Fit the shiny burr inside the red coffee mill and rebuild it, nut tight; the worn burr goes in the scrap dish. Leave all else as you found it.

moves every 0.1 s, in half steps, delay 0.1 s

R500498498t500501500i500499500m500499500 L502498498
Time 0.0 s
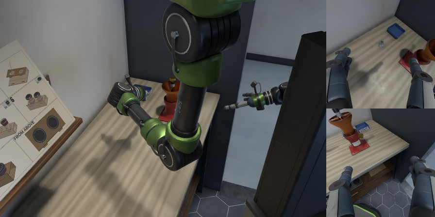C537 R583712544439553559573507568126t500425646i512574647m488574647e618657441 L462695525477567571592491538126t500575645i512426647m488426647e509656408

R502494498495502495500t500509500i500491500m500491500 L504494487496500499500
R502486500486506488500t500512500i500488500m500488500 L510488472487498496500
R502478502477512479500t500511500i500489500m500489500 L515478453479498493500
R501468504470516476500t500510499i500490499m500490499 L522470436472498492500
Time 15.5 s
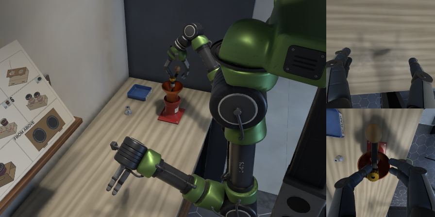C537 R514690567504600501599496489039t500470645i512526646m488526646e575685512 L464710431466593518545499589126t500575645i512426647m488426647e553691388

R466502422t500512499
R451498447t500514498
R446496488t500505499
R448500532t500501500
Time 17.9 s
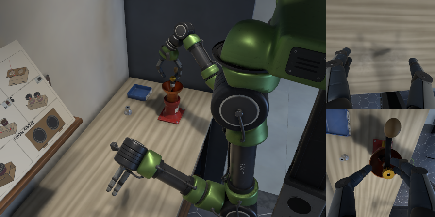C537 R505691570505600499599495489041t500472645i512528647m488532647e569682516 L464710430466593518545499589126t500575645i512426647m488426647e553691388

R556498459m500498500
R538496431
R510496422m500501500
R483500420
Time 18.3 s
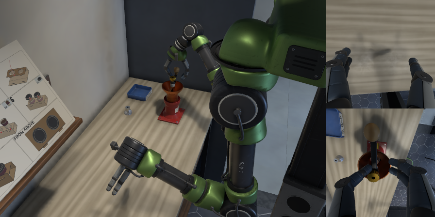C537 R514691567504600500599496489039t500470646i512526647m488526647e575685512 L464710431466593518545499589126t500575645i512426647m488426647e553691388

R480500426t500512499
R489498455t500513498
R495496483t500505499
Rt500501500
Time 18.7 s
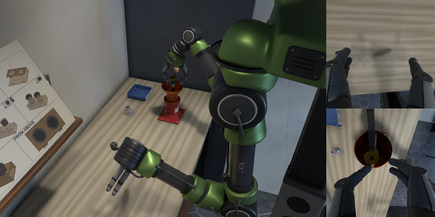C537 R511691555504600500599496489038t500472646i512526647m488527646e576687506 L464710430466593518545499589126t500575645i512426647m488426647e553691388

Rt500498500
hold
Rt500499500
hold
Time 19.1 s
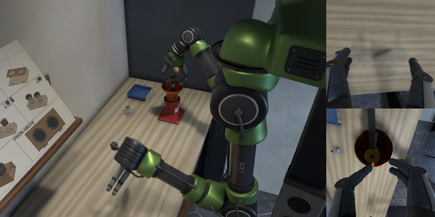C537 R511691555505600500599495489038t500472645i512526647m488527646e575687506 L464710431466593518545499589126t500575645i512426647m488426647e553691388

hold
R502498498
hold
hold
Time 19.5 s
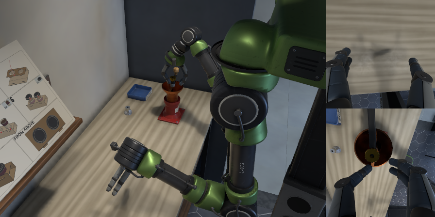C537 R511691555504600500599496489038t500472645i512526647m488527646e575687506 L464710431466593518545499589126t500575645i512426647m488426647e553691388

R477498494
R455498495
R448498518
R459500549
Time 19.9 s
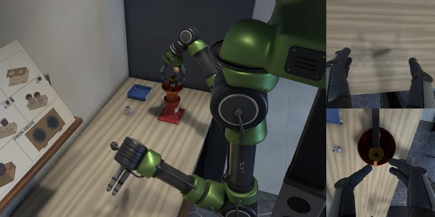C537 R507690555505600500599495489038t500472645i512526647m488527646e573686507 L464710431466593518545499589126t500575645i512426647m488426647e553691388

R481500576
R502498591
R525500581i500486498
R544500562i500487498
